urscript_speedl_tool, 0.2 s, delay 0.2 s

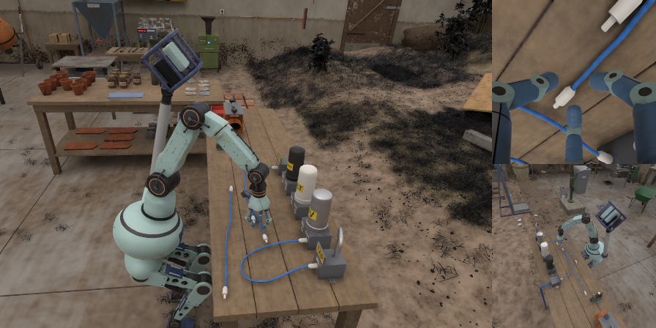R 97 954 1140, 7 100 -4, 94 -5 34, 37, tips 0 -27 147, 23 13 147, -23 14 146. Base. Camera 1015, 2 50 87, 100 -4 0

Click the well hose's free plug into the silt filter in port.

speedl(in_tool([-0.029, 0.037, 0.061, 0.01, -0.01, 0.15]), a=5)
rq_move(188)
set_thumb([0.000, 0.000, 0.000])
set_index([0.000, 0.000, 0.000])
set_middle([0.000, 0.000, 0.000])
set_base([0.000, 0.000, 0.00])
